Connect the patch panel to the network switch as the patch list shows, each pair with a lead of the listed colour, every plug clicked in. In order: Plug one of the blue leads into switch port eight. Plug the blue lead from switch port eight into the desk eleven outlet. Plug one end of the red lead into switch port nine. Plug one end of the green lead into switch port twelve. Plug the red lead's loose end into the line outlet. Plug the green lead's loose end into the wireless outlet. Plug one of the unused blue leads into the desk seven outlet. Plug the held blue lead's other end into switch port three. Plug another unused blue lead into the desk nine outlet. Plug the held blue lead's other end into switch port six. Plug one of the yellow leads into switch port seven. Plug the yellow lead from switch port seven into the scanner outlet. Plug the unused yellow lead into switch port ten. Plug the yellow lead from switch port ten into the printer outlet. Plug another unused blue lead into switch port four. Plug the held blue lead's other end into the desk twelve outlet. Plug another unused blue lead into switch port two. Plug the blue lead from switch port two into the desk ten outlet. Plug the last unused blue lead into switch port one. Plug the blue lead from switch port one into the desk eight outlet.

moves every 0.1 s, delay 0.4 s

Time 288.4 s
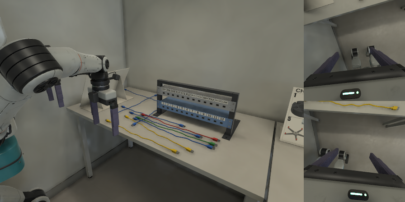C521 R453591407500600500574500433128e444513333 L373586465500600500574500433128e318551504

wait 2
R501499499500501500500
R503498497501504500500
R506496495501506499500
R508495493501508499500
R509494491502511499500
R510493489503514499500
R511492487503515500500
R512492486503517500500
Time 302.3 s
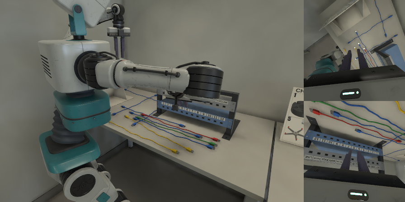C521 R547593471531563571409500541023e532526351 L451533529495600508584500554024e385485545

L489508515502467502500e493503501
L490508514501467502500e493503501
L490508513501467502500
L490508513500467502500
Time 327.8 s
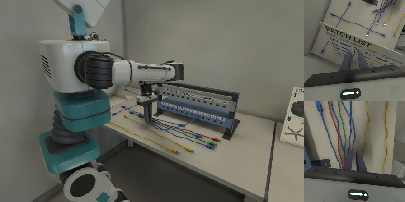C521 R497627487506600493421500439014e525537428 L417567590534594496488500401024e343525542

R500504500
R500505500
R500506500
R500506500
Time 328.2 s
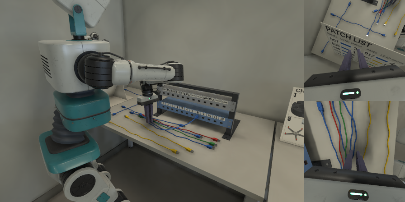C521 R498628488505600493421500439014e524537428 L417567590534594496488500401024e343525542

hold
hold
R500504500500500500486
hold
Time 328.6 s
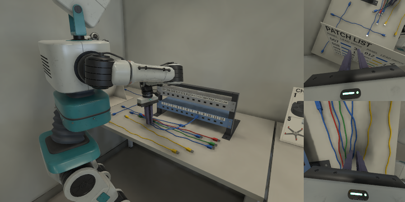C521 R498630488506600493421500439014e524538428 L417567590534594496489500401024e343525542

hold
hold
hold
hold
hold
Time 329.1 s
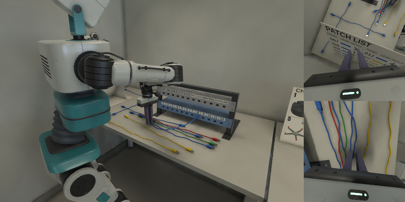C521 R498630488506600493421501439014e524538428 L417567590534594496488500401024e343525542

hold
R498503499499499501538
hold
hold
hold
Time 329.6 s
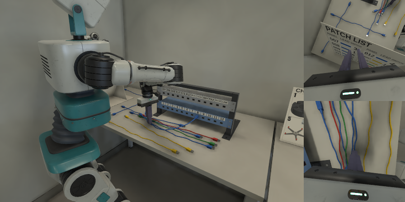C521 R499630488506600494421501439000e524538428 L417567590534594496489500401024e343525542

R501502500
hold
hold
hold
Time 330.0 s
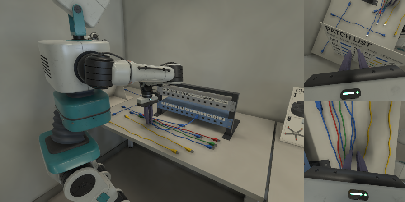C521 R498630488506600493422500438027e524538428 L416567590534594496488500401024e343525542

R502499500
R502495500
R500491500
R500488500
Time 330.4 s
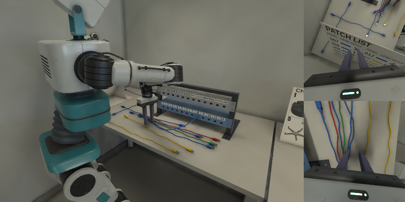C521 R498630488505600493422500438038e524538428 L417567590534594496489500401024e343525542

R500488500
R500490500
hold
hold
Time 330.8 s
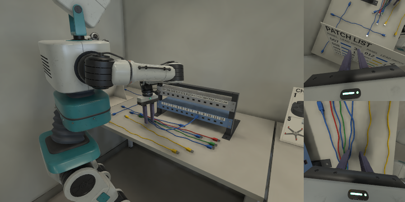C521 R498627488505600493422500438038e524537428 L417567590534594496488500401024e343525542

R500500500
hold
R499501500
R497504498
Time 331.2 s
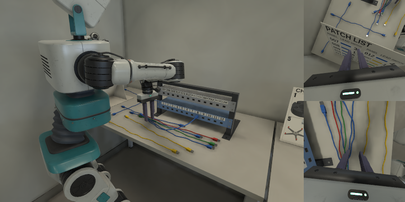C521 R498624488505600493421500438038e525535427 L417567590534594496488500401024e343525542

R495507495
R495509496
R496509497
R498507499
R499506499
R500506500
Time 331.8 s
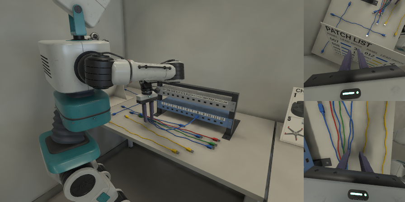C521 R497625487505600493422500438038e525536427 L417567590534594496488500401024e343525542

R500507500
hold
hold
R500502500500500500474
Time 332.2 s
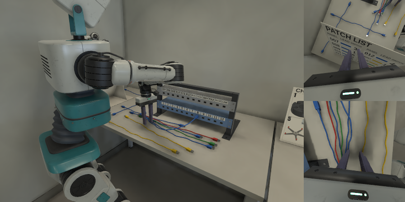C521 R496629486505600493421500438038e525538427 L417567590534594496489500401024e343525542

hold
hold
hold
hold
hold
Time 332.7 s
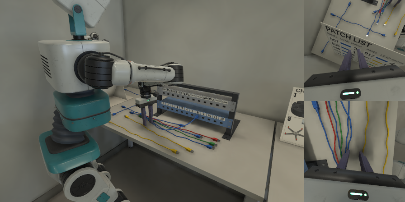C521 R496630486506600493421500438038e524538428 L417567590534594496488500401024e343525542

hold
R498502498
R497502497
R496502496
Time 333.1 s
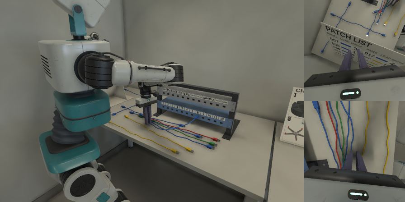C521 R496630487506600494421501438012e524538428 L417567590534594496489500401024e343525542

R496502496
R496502496
R496502496
R496502496
hold
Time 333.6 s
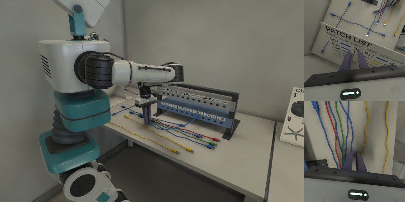C521 R496630486506600494421501438012e525538427 L417567590534594496489500401024e343525542

hold
hold
hold
R499500498
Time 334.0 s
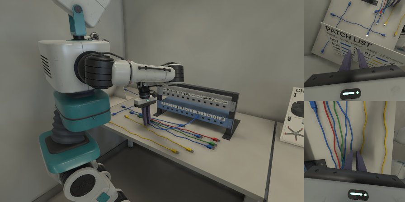C521 R494630485506600494421501438012e525538427 L417567590534594496488500401024e343525542

R498497498
R500494500
R503491502
R505491504
R506494505
